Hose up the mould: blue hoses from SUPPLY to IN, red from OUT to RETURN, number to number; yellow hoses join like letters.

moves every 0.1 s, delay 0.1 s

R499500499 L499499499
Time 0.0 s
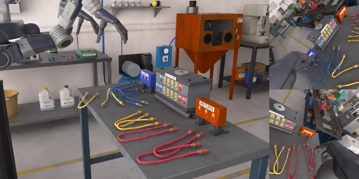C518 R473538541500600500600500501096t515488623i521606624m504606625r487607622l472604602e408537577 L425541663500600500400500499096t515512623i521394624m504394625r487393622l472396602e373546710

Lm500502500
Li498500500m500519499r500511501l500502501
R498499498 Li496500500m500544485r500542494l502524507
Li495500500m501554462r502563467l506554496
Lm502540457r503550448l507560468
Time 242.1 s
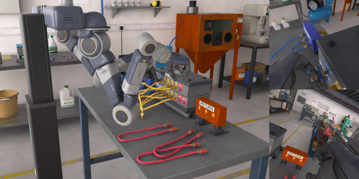C518 R545570513524591535590466528019t515523625i515571626m506543574r490540566l479540559e490605499 L531613647547588505536486408006t516469624i516441625m507455563r490457556l478459551e457589573

L504497502500496500500t503484495i503515495
L505497502500494500500t503480493i503519492
L506498501499494501500t505477491i504523490
L507499500499495501500t505474490i505526488
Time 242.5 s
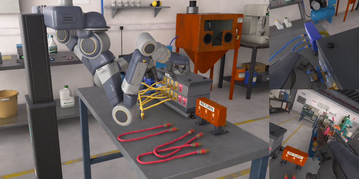C518 R545570512524591535590466528019t515523625i515571626m506543574r490540566l479540559e490605499 L532613647546588508541486410005t515468624i516441625m507455563r490457556l478459551e459587573

L507498501500495500500t506471488i505529486
L509498500500495499500t507469486i505533482
L510498500500496499500t509467484i507534481
L509497500500497499500
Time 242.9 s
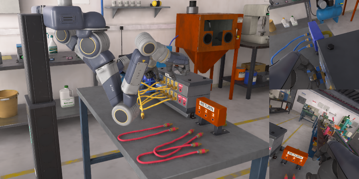C518 R545570512524591535590466528019t515523625i515571626m506543574r490540566l479540559e490605499 L534612647544589511549486414004t513467623i516441625m507455563r490457556l478459551e463584574

L508496501t506468485i507535481
L508498502
L508500503501500499500
L507501500
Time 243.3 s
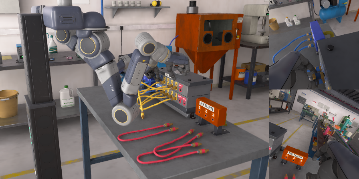C518 R545570513524591535590466528019t515523625i515571626m506543574r490540566l479540559e490605499 L534612648543590512552486416003t510465623i515440626m507455563r490457556l478459551e464583575

L507501497500500499500
L508499496
L508498496
L507498497
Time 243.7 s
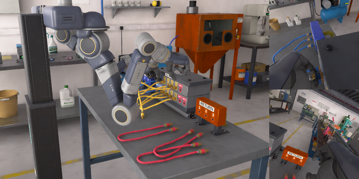C518 R545570513524591535590466528019t515523625i515571626m506543574r490540566l479540559e490605499 L535612648542590513554487417002t510464623i515439626m507455563r490457556l478459551e465582576

L507498498
hold
L506498498
hold
hold
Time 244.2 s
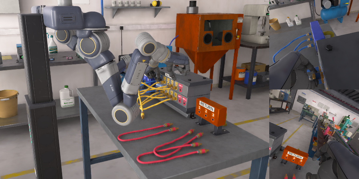C518 R545570513524591535590466528019t515523625i515571626m506543574r490540566l479540559e490605499 L535612648542590513554487417002t510464623i515439626m507455563r490457556l478459551e465582576

L503499499500504498500
L500499499500507498500t510471486e496502495
L498499500500508499500
L496499500500507499500
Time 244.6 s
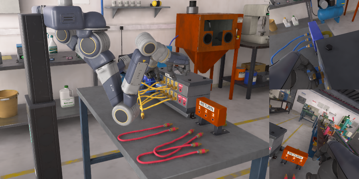C518 R545570513524591535590466528019t515523625i515571626m506543574r490540566l479540559e490605499 L535613648544589511549486414003t512465623i516439626m507455563r490457556l478459551e464583574

L496498500
Lt506468485
hold
hold
L498498500500501500500t502483494i503519493
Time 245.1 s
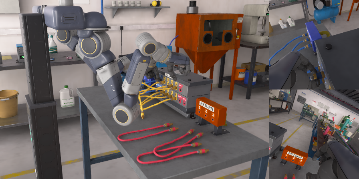C518 R546570513524591535590466528019t515523625i515571626m506543574r490540566l479540559e490605499 L534613648545589509545486412003t514466623i516440626m507455563r490457556l478459551e462584573

Lt500500499i500501500
Lt500501500i500499500
L498499500t500502500i499498500
Lt500503500i499497499
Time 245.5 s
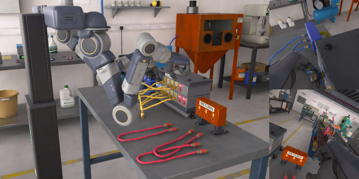C518 R545570512524591535590466528019t515523625i515571626m506543574r490540566l479540559e490605499 L534612648545589508544486411007t514468624i516438626m507455563r490457556l478459551e462584574

Lt501507500i500493499m500500502r500501502l500501501
Li500493499m500503504r500500504l501503503
Li500496500m500501506r500501504l501502505
Lm499500506r501503504
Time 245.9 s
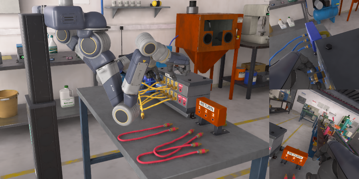C518 R545570512524591535590466528019t515523625i515571626m506543574r490540566l479540559e490605499 L534612648545589508544486411016t514475624i516431625m507457566r490457559l478461553e462584574

Lt500501501m499500506r500502504l500500502
L497497500m500500502r500501505l500500502
L495494500t501500501m500500502
L491489499500502500500t501500500m500500502l501500502
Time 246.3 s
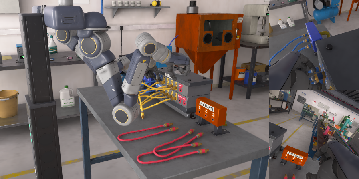C518 R545570513524591535590466528019t515523625i515571626m506543574r490540566l479540559e490605499 L533612648545589508544486411017t514476624i516430625m506457571r490460564l478461557e462584573

L485484497500506500500m500500502
L478481497501514501500m500500502l500500502
L472481498502523502500
L468482498503531501500l500500501
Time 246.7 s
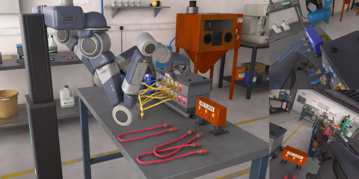C518 R546570512524591535590466528019t515523625i515571626m506543574r490540566l479540559e490605499 L526605646544590502529488405017t515476624i516430625m506457574r490460566l478461559e458587571

L466482498504536501500
L465482498504537501500
L466483497504538500500
L467484496505538500500
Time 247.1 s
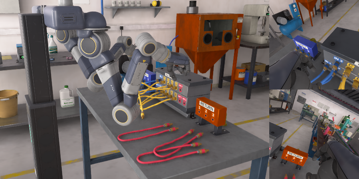C518 R545570513524591535590466528019t515523625i515571626m506543574r490540566l479540559e490605499 L511597644540590484477493403017t515476624i516430625m506457574r490460566l478461559e450594573

L467485493504538500500
L469488484504536500500e508501518
L472494472505533502500e498504509
L474500458505530503500e484510500
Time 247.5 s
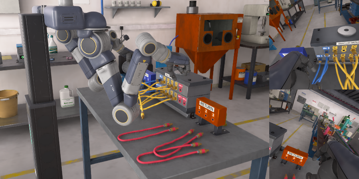C518 R545570513524591535590466528019t515523625i515571626m506543574r490540566l479540559e490605499 L497591639527592472429500430017t515476624i516430625m506457574r490460566l478461559e451597582

L476505447506527504500
L478509442507526505500
L479510441507525504500
L486512443507522503500
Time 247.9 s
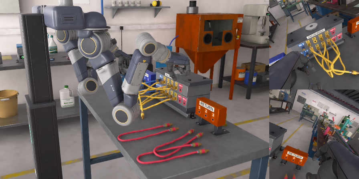C518 R545570512524591535590466528019t515523625i515571626m506543574r490540566l479540559e490605499 L487594615510596475407501464017t515476624i516430625m506457574r490460566l478461559e437604580

L498516447506517502500
L510520450505511502500
L520523452504507501500
L525525456504505500500
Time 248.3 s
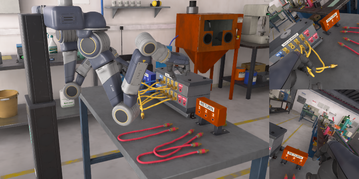C518 R545570513524591535590466528019t515523625i515571626m506543574r490540566l479540559e490605499 L487601593502599484401500487017t515476624i516430625m506457574r490460566l478461559e415610587

L525526460504504500500
L523529471503504499500
L521533485503504498500
L518535498502503497500
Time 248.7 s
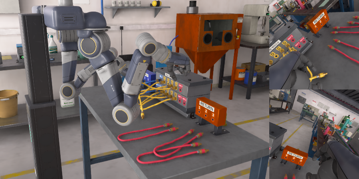C518 R546570512524591535590466528019t515523625i515571626m506543574r490540566l479540559e490605499 L498614578501599490400500494017t515476624i516430625m506457574r490460566l478461559e411611590

L516536507501503497500
L513531509501502497500
L508522507501502497500
L504512504
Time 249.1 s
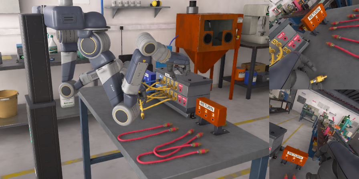C518 R545570513524591535590466528019t515523625i515571626m506543574r490540566l479540559e490605499 L505628580504600492400504499017t515476624i516430625m506457574r490460566l478461559e408612597

hold
L500501501
hold
hold
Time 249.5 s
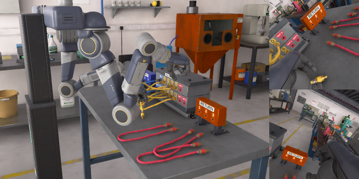C518 R545570512524591535590466528019t515523625i515571626m506543574r490540566l479540559e490605499 L506630580505600492400505500017t515476624i516430625m506457574r490460566l478461559e407612598

hold
L501504503
L504509507
L506515511
L507520513
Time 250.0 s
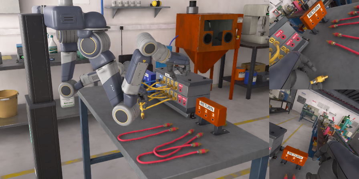C518 R545570512524591535590466528019t515523625i515571626m506543574r490540566l479540559e490605499 L507632582505600492400505500017t515476624i516430625m506457574r490460566l478461559e407612598

L505520510
L503517506
L500512502
L499507500
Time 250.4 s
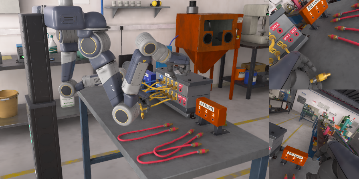C518 R545570513524591535590466528019t515523625i515571626m506543574r490540566l479540559e490605499 L510641586505600492400505499017t515476624i516430625m506457574r490460566l478461559e406612599

L499503500
hold
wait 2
Lt500495500i500504500
hold
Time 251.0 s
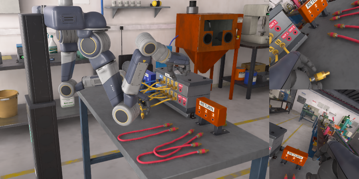C518 R545570513524591535590466528019t515523625i515571626m506543574r490540566l479540559e490605499 L510643586505600492400505500017t515476624i516430625m506457574r490460566l478461559e406612600

Lt500495500i500505500
Lt500496500i500505500
Lt500496500i500505500
Lt500496500i500505500
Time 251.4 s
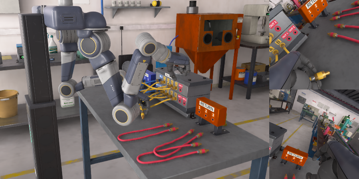C518 R545570513524591535590466528019t515523625i515571626m506543574r490540566l479540559e490605499 L510643586505600492400505500009t515470624i516436625m506457574r490460566l478461559e406612600

Lt500498500i500505500
Lt500495499i500505499
Lt501486495i502513495m500500498r500500498l501499498
Lt502477491i504521491m500500497r500500497
